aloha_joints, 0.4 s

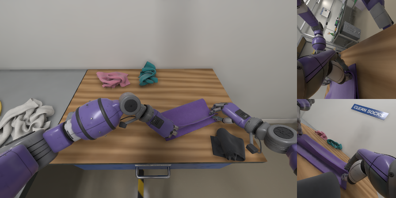R joints 7 63 -6 104 130 -13 -78, 469 -308 827, 46 26 -85, 74 42 53, 5, tips 17 37 124, 21 55 126, 4 57 125, -13 59 123. L joints 66 27 -64 103 83 -59 -89, 390 -83 825, 31 -42 -85, 69 71 -10, 2, tips 18 -39 124, 20 -57 126, 4 -55 125, -13 -55 122. Torso joints 425. Base. Head 0 50. Camera 166 0 1302, 64 0 -77, 0 -100 0
[1.150, 0.471, -1.110, 1.802, 1.443, -1.025, -1.550, 0.02, 0.018, -0.039, 0.124, 0.020, -0.057, 0.126, 0.004, -0.055, 0.125, -0.013, -0.055, 0.122, 0.118, 1.092, -0.111, 1.822, 2.275, -0.218, -1.369, 0.05, 0.017, 0.037, 0.124, 0.021, 0.055, 0.126, 0.004, 0.057, 0.125, -0.013, 0.059, 0.123, 0.425, 0.000, 0.000, 0.000, -0.001, 0.871]

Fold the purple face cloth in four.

[1.152, 0.467, -1.113, 1.814, 1.433, -1.026, -1.532, 0.36, 0.015, -0.022, 0.124, 0.021, -0.072, 0.126, 0.004, -0.071, 0.126, -0.012, -0.072, 0.122, 0.088, 1.096, -0.080, 1.833, 2.280, -0.223, -1.370, 0.37, 0.015, 0.021, 0.124, 0.021, 0.071, 0.125, 0.004, 0.072, 0.125, -0.012, 0.072, 0.122, 0.425, 0.000, 0.000, 0.000, -0.002, 0.868]
